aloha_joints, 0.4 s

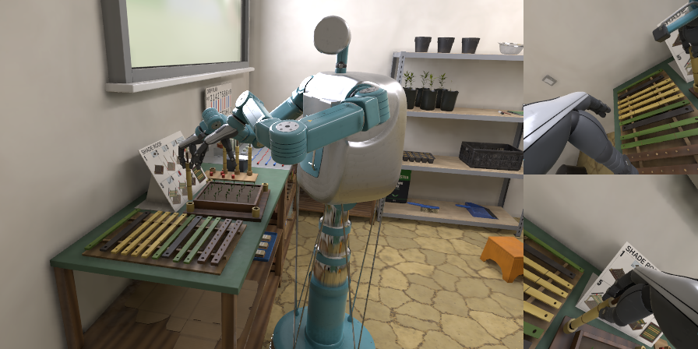R joints 44 21 -36 95 5 -101 63, 553 -232 1018, 1 0 -100, 81 -58 0, 11, tips 15 37 125, 23 64 127, 4 62 126. L joints 77 25 -75 114 42 -98 79, 469 57 1106, 0 0 -100, -100 0 0, 96, tips 15 12 123, 21 -106 124, 4 -106 125. Torso joints 417. Base. Camera 584 1203 1456, -22 -92 -32, -98 22 3
[1.345, 0.433, -1.315, 1.982, 0.736, -1.703, 1.377, 1.00, 0.015, 0.012, 0.123, 0.021, -0.106, 0.124, 0.004, -0.106, 0.125, 0.759, 0.371, -0.622, 1.658, 0.091, -1.762, 1.099, 0.12, 0.015, 0.037, 0.125, 0.023, 0.064, 0.127, 0.004, 0.062, 0.126, 0.417, 0.000, 0.000, 0.000]

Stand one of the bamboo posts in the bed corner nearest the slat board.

[1.345, 0.433, -1.315, 1.982, 0.736, -1.702, 1.377, 1.00, 0.015, 0.012, 0.123, 0.021, -0.106, 0.124, 0.004, -0.106, 0.125, 0.739, 0.375, -0.636, 1.667, 0.064, -1.745, 1.114, 0.00, 0.014, 0.048, 0.121, 0.022, 0.059, 0.126, 0.004, 0.054, 0.124, 0.417, 0.000, 0.000, 0.000]
